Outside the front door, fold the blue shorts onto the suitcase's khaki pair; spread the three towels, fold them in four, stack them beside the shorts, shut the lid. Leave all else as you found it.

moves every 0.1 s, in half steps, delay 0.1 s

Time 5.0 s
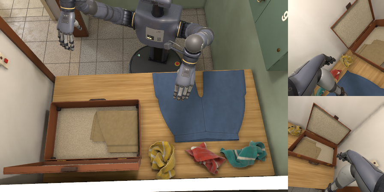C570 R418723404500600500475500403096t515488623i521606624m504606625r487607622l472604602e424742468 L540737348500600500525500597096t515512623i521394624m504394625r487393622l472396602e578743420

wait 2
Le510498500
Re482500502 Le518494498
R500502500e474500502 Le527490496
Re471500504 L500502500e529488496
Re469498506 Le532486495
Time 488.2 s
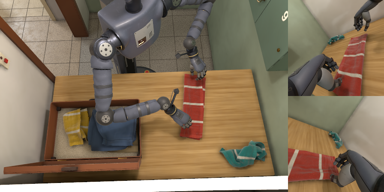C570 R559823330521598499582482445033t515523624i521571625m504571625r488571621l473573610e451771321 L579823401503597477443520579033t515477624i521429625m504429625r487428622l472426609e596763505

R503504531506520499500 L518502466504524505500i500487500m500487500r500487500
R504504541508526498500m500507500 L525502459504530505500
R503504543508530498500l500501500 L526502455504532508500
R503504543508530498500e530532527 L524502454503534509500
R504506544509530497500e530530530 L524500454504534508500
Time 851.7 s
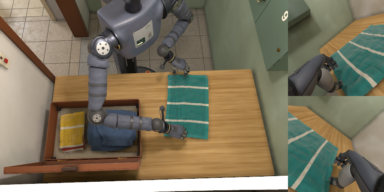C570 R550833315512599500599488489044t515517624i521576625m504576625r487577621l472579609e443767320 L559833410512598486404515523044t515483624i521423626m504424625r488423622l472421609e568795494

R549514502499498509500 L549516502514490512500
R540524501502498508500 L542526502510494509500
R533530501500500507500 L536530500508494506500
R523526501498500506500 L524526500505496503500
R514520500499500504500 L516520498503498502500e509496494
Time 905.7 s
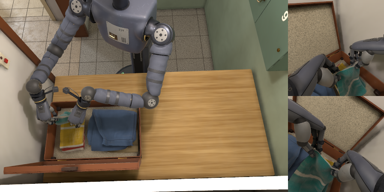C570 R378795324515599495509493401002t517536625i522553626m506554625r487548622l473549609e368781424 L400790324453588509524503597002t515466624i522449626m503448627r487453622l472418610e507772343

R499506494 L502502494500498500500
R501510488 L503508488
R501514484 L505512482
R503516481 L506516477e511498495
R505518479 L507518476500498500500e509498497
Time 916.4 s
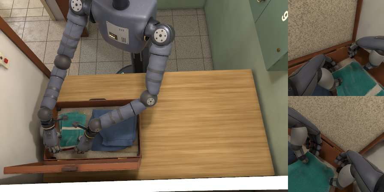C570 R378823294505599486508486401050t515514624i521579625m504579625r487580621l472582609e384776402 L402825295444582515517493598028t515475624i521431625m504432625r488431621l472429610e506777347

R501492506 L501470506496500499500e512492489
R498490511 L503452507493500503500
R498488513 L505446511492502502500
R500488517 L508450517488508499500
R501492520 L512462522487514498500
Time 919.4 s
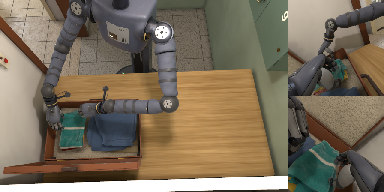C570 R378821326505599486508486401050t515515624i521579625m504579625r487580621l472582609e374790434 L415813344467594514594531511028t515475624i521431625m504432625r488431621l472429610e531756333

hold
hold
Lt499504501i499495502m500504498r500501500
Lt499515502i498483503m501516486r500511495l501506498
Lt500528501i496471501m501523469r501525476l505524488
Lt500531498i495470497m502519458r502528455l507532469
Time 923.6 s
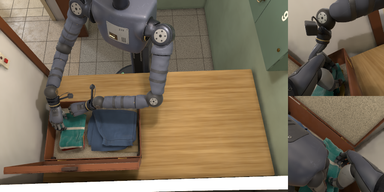C570 R379827326505599486508486401050t515515624i521579625m504579625r487580621l472582609e376792435 L392826348459591506589539524020t515478625i515429626m506457574r490460566l479461559e513780348

hold
L499500502
hold
L500500500
L500502500
L500508500
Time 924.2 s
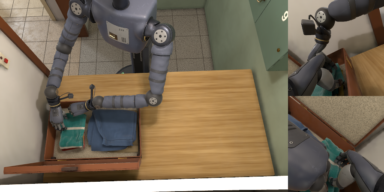C570 R380827326505599486508486401050t515515624i521579625m504579625r487580621l472582609e376792435 L392827348458591505589540524020t515478625i515429626m506457574r490460566l479461559e513781349

L500516500
L500520500
L502522501
L500520500
L500518500
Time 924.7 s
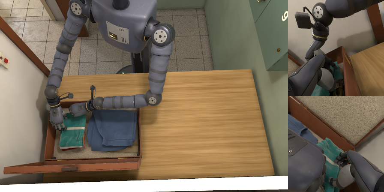C570 R379827326505599486508486401049t515515624i521579625m504579625r487580621l472582609e376792435 L392831348458591505589539524020t515478625i515429626m506457574r490460566l479461559e512782351

L500514500
L500510500
L500504500
hold
hold
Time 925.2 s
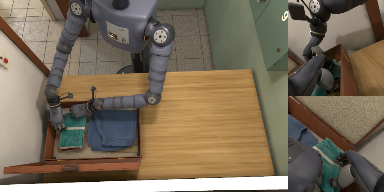C570 R379827326505599486508486401049t515515624i521579625m504579625r487580621l472582609e376792435 L392834348458591505589540524020t515478625i515429626m506457574r490460566l479461559e511783352

Lt500495500i500506500
L500500500
Lt500495500i500506500
Lt499495500i500506500
Lt500495500i501506500
Li501506500
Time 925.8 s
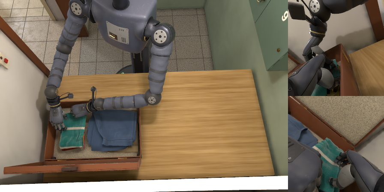C570 R380827326505599486508486401049t515515624i521579625m504579625r487580621l472582609e376792435 L392835347458591505589539524009t515471625i515437626m506457574r490460566l479461559e511783352

Lt500495500i501506500
Lt500495500i500506500
Lt500495500i501506500
Lt500495500i501506500
L500500500t500495500i501506499
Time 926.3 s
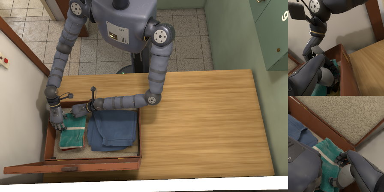C570 R380827326505599486508486401049t515515624i521579625m504579625r487580621l472582609e376792435 L392835347458591505589539524000t515464625i516445626m506457574r490460566l479461559e511783352

Lt500495500i501507498
Lt500494499
Lt500492499
Lt500492499i500503499
hold
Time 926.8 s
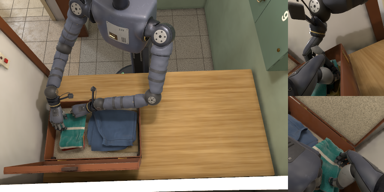C570 R380827326505599486508486401049t515515624i521579625m504579625r487580621l472582609e376792435 L392835347458591505589539524000t515460625i517449625m506457574r490460566l479461559e511783352

Li500503499
Lt502489496i502510497m500500498r500500499l500500499
Lt502483493i503517493m500500497r500500497l500500497
Lt502481492i503519492m500500497l501500497
Lm500500497r500500497
L500502500m500500497r500500497l501499498
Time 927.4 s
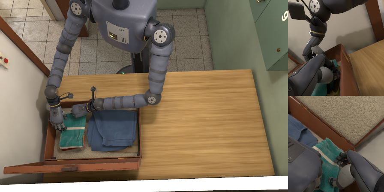C570 R380827326505599486508486401049t515515624i521579625m504579625r487580621l472582609e376792435 L392835347458591505589540524000t514457625i519449626m506456572r490460563l479461557e511783352

L498504499m500500497l501499498
L497504501m500500497r500500497l500500498
Lm500500497r500500497l500500498
L500502500m500500497l500500498
L500502500m500500497r500499497l500499498
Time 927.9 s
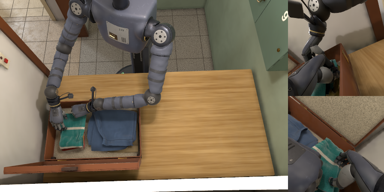C570 R379827326505599486508486401049t515515624i521579625m504579625r487580621l472582609e376792435 L391835347458591505589539524000t513457624i518449626m506456567r490460559l479460553e511783352

L500502500m500500497
L498502499m500499498l500499499
L497502501m500499498r500499499l500499499
L499502502l500499499
L500502500r499499499
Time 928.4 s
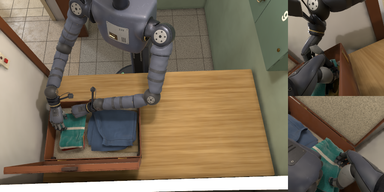C570 R380827326505599486508486401049t515515624i521579625m504579625r487580621l472582609e376792435 L391836347458591505589539524000t513457624i518449626m506455563r490459557l478459551e510783352

Lr499498499
hold
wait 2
L502494501
L503490499
L506488499
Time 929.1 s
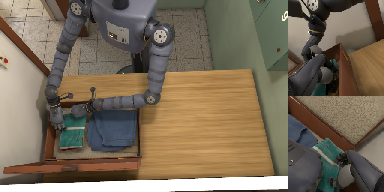C570 R379827326505599486508486401049t515515624i521579625m504579625r487580621l472582609e376792435 L391835347458591505589540524000t513457624i518449626m506455563r490457556l478458551e510783352

L507488500
L507490500
L507492500
L508494498
L510496500
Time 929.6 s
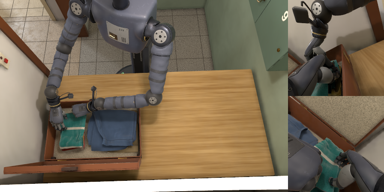C570 R380827326505599486508486401049t515515624i521579625m504579625r487580621l472582609e376792435 L393833347458591505589540524000t513457624i518449626m506455563r490457556l478458551e512783351

hold
hold
hold
hold
L500500500
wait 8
L503498499t503483493
L504494501t503492496i501509496m500500503r500501502l500501501
L509490501t502508499i499493499m500502507r500502506l501501503
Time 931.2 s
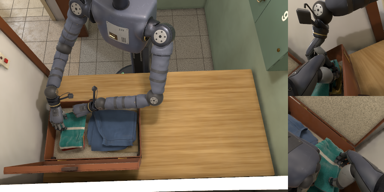C570 R379827326505599486508486401049t515515624i521579625m504579625r487580621l472582609e376792435 L394832347458591505589539524000t513457624i518449626m506455563r490457556l478458551e514783351

L512488501t502517500i498481501m500501507r501504507l501502507
L513488502t501517500i498482500m500500506r500502507l501501505
L512488501i497488500m500500506
L513488502m500501503r500499503l500500502e513494492
L513488502m500500502e513494492
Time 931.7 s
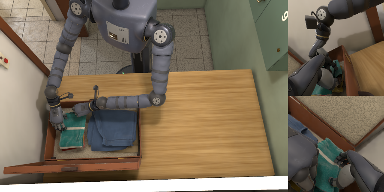C570 R380827326505599486508486401049t515515624i521579625m504579625r487580621l472582609e376792435 L397829347458591505589540524015t515474624i517432625m506456572r490460564l479460557e517782350

L513490502m500499501l500500502e515496496
L515492503e514498497
L516494501l500501501
L516494501
L516494501
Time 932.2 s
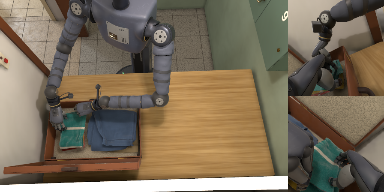C570 R380827326505599486508486401049t515515624i521579625m504579625r487580621l472582609e376792435 L401827348458591505589540524017t515476624i515431625m506456574r490460566l479460559e522781349

L516494501
L513496502
L509496501
L504498501
hold
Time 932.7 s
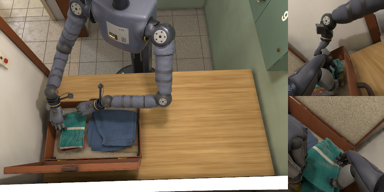C570 R380827326505599486508486401049t515515624i521579625m504579625r487580621l472582609e376792435 L404826348458591505589540524017t515476624i515431625m506456574r490460566l478461560e525781348

hold
L497502501t500503500i500497500
L494504498499500502500
L487506498498502503500
L482506498498502506500
L482506498498502506500
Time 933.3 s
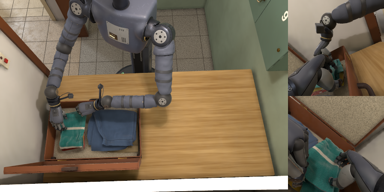C570 R380827326505599486508486401049t515515624i521579625m504579625r487580621l472582609e376792435 L403826348457590505588541523021t515479624i515428625m506456574r490460566l478461560e524781349

L482508498498502506500
L482506498498502506500
L484506499498502506500
L485508497499502504500
L487512498
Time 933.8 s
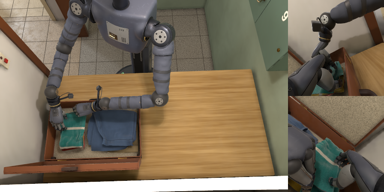C570 R380827326505599486508486401049t515515624i521579625m504579625r487580621l472582609e376792435 L398828347452588504586546521022t515479624i515428625m506456574r490460566l478461560e520783350

L487510498
L489510498
L491510496
L489510498
L488510499
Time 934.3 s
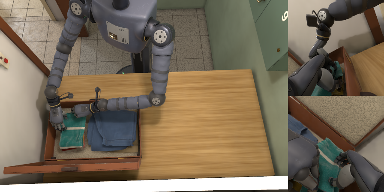C570 R380827326505599486508486401049t515515624i521579625m504579625r487580621l472582609e376792435 L395831346451587505586547521022t515479624i515428625m506456574r490460566l478461560e516783350

L489508498
L491504496
L489500498
L488500499
L489500498
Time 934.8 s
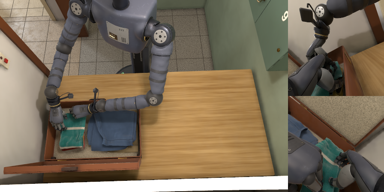C570 R380827326505599486508486401049t515515624i521579625m504579625r487580621l472582609e376792435 L392833346451587505586547521022t515479624i515428625m506456574r490460566l478461560e513782350

L489500498
L489500498
L489500498
L491498499
L491498499
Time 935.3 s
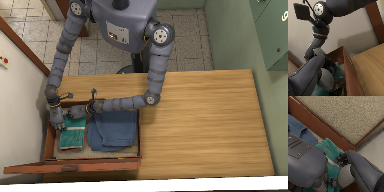C570 R380827326505599486508486401049t515515624i521579625m504579625r487580621l472582609e376792435 L388833345451587505586547521022t515479624i515428625m506456574r490460566l478461560e510781350

L492498497
L492498497
L493496500
L494496501
L496496502
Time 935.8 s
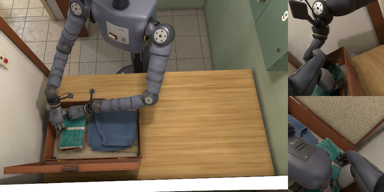C570 R380827326505599486508486401049t515515624i521579625m504579625r487580621l472582609e376792435 L386832345451587505586547521022t515479624i515428625m506456574r490460566l478461560e507781350

L497496501
L497496501
hold
hold
hold
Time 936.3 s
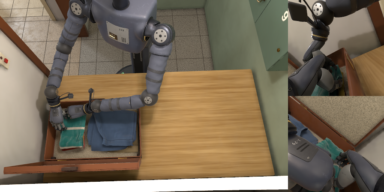C570 R379827326505599486508486401049t515515624i521579625m504579625r487580621l472582609e376792435 L385831345451587505586547521022t515479624i515428625m506456574r490460566l478461560e507780350

L503500499t500495500i500504500
L504502501
L504502501i500504500
L506502502t500496500i500504500
L506502502i500504500
L506502502t500497500i500505500
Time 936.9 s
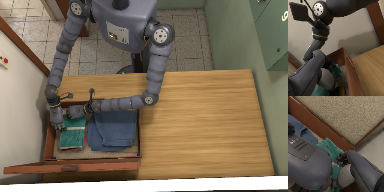C570 R379827326505599486508486401049t515515624i521579625m504579625r487580621l472582609e376792435 L387832345451587505586547521014t515473624i515433625m506456574r490460566l478461560e508781350

L506500502t500497500i500505500
L506502502t500497500i500505500
L506502502t499497500i500505500
L506502502t499497500i500505500
Lt500497500i501505500
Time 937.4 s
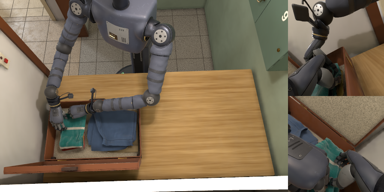C570 R380827326505599486508486401049t515515624i521579625m504579625r487580621l472582609e376792435 L388832346451587505586547521006t515469624i516440626m506456574r490460566l478461560e509781350

L504500501t500496500i501505500
Lt500496500i501505500
Lt500496500i500505500
Lt500496500i500505499
Lt500496500i501506498
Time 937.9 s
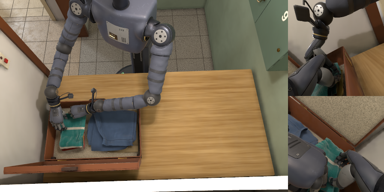C570 R380827326505599486508486401049t515515624i521579625m504579625r487580621l472582609e376792435 L389832346451587505586547521000t515464624i516447626m506456574r490460566l478461560e510782350

Lt500495500i501506498
Lt500494500i501505499
Lt500498499
Lt501493498
Lt501486495i502513495m500500497r500500498l501499498
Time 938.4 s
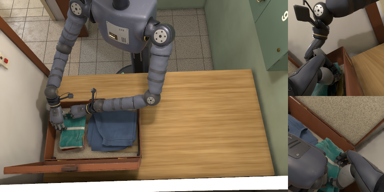C570 R380827326505599486508486401049t515515624i521579625m504579625r487580621l472582609e376792435 L389832346451587505586547521000t515464625i517448626m506456574r490460566l478461560e510782350

L502500501t502479493i503518493r500500497
L504500501t502478492i503519492m500500497l501499497
L507500500m500500497r500500497
L510498500m500500497r500500497l500500498
L512498501m500500497r500500497l500500498
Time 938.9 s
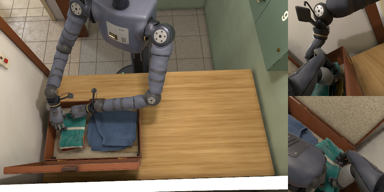C570 R380827326505599486508486401049t515515624i521579625m504579625r487580621l472582609e376792435 L390832346451587505586547521000t516463625i518449626m506456570r490460562l479460556e511782350

L512498501m500500497r500500497l500500498
L510498500m500500497l500499498
L510498500m500500497r500499497l500499498
L512498501m500500497l500499498
L512500501m500500497l500499498
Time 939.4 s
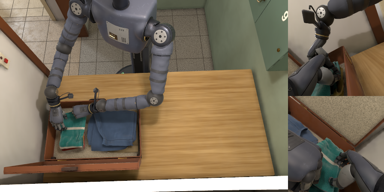C570 R379827326505599486508486401049t515515624i521579625m504579625r487580621l472582609e376792435 L393832346451587505586547521000t516463625i518449626m506456565r490459558l479459553e514782350

L510500500m500499498r499499498
L510500500l500499499
L510500500
L512500501r500498499
L512500501
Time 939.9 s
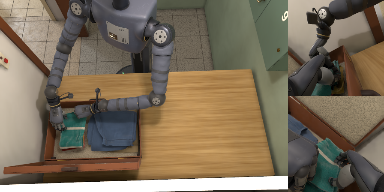C570 R380827326505599486508486401049t515515624i521579625m504579625r487580621l472582609e376792435 L395832346451587505586547521000t516463625i518449626m506455563r490458556l478458551e517782350

L513500499
L512500501
L510500500
L510500500
L512500501
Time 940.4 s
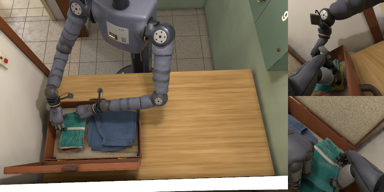C570 R380827326505599486508486401049t515515624i521579625m504579625r487580621l472582609e376792435 L398832345451587505586547521000t516463625i518449626m506455563r490457556l478458551e520783350

L510500500
L507498500
hold
hold
hold
R499500502493500500500
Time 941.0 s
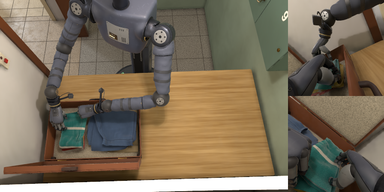C570 R380827326505599486508486401049t515515624i521579625m504579625r487580621l472582609e376792435 L400832346451587505586547521000t516463625i518449626m506455563r490457556l478458551e522783350

R499500504486500500500
R499502504488500499500
R497504501
R496504499
R493502500
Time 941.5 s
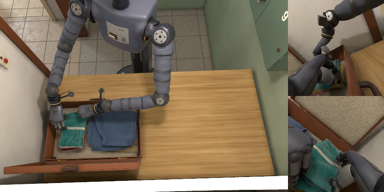C570 R379828327505598479507479403049t515515624i521579625m504579625r487580621l472582609e376793439 L400832346451587505586547521000t516463625i518449626m506455563r490457556l478458551e522782350

R490500500
R489498502t500499500
R491500503
R491500503
R492500502
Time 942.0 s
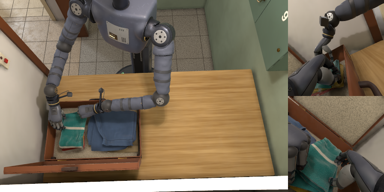C570 R377828327505598479508479402050t515514624i521579625m504579625r487580621l472582609e375792439 L400832346451587505586547521000t516463625i518449626m506455563r490457556l478458551e522783350

R492500502
R492500502
R492500502
hold
hold
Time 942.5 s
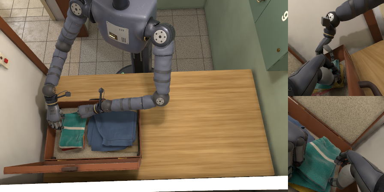C570 R374828327505598480508479402050t515514624i521579625m504579625r487580621l472582609e374792439 L400832346451587505586547521000t516463625i518449626m506455563r490457556l478458551e522783350

R500498500
hold
Li502518492
R500498500 L504500501t500486495i500510496m500501502r500501502l501501501
R502494501 L507502500t500499498i499496499m500501506r500503506l501502505
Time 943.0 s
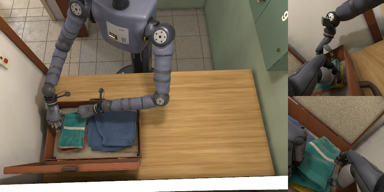C570 R374828327505598480508479402050t515514624i521579625m504579625r487580621l472582609e374792440 L400832346451587505586547521000t516463625i517449626m506455563r490457556l478458551e522783350

R502490501 L507502500t500509499i498485500m500501510r500503509
R502492501 L509500501t500511499i498485499m500500509
R500492500 L512500501t500511500i499486499m500501504l500500502
R500492500 L513502499t500504500i500495500m500500502r500500502l500500502
R500490500 L512502501i500499501
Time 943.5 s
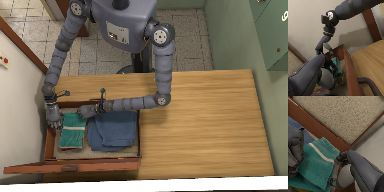C570 R374826327505598480508479402050t515514624i521579625m504579625r487580621l472582609e374791440 L403832346452587505586547521014t515473624i515433624m506457573r490460565l479460557e524783350

R500492500 L512502501r500500501l500500502
R500492500 L512502501i500502500
R502492501 L512502501l500501501
R503490499 L512500501
R501490498 L512498501
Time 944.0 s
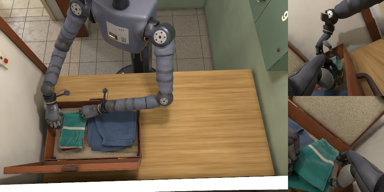C570 R375824328505598480508479402050t515514624i521579625m504579625r487580621l472582609e373791439 L406833346452587505586547521013t515473624i515434625m506456574r490460566l478460559e527783350

R500492500 L512496501l501500501
R500492500 L512496501
R502492501 L512494501
R502492501 L509492501
R500494500 L507494500
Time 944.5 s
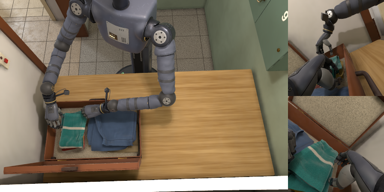C570 R375821327505598479508479402050t515514624i521579625m504579625r487580621l472582609e373791439 L409831346451587505586547521013t515473624i515434625m506456574r490460566l479461560e531782350

R500498500 L503498499
hold
hold
R502490501 L504490501
R506476502497500501500 L509478501
R509462501494500501500 L516464498
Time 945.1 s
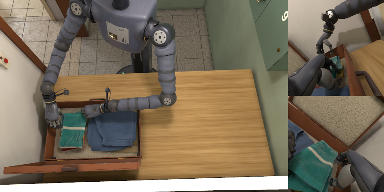C570 R375820328505598480508479402050t515514624i521579625m504579625r487580621l472582609e372790439 L410830346451587505586547521013t515473624i515434625m506456574r490460566l479461560e532782350

R509456504494500498500 L520454499
R510452507494502498500 L524452497501498498500
R510452509494504498500 L522452496502498494500
R509450511491504499500 L522452493503498492500
R508450513491502499500 L524454492503498492500e520462475
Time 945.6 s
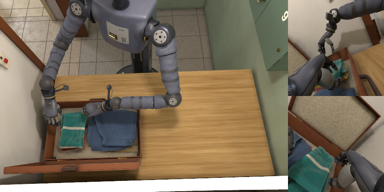C570 R377809329505596474506474404050t515514624i521579625m504579625r487580621l472582609e371790441 L415819345453588505587545522013t515473624i515434625m506456574r490460566l479461560e538777347

R508452513492502497500 L524454492504496493500e518462476
R508454513492504497500 L523454491504496493500e518464481
R508462510 L519464493503498492500
R504472508496502499500 L514474497
R501484503 L508486498501500498500
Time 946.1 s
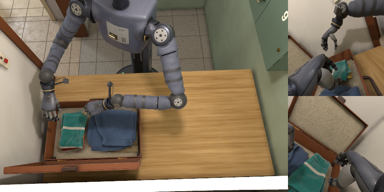C570 R380796332506594467503467406050t515514624i521579625m504579625r487580621l472582609e370790443 L422807343459591506589538526013t515473624i515434625m506456574r490460566l479461560e543768341

hold
hold
hold
hold
R502500511 L508490491499492502500
R504500522 L520476482497486501500
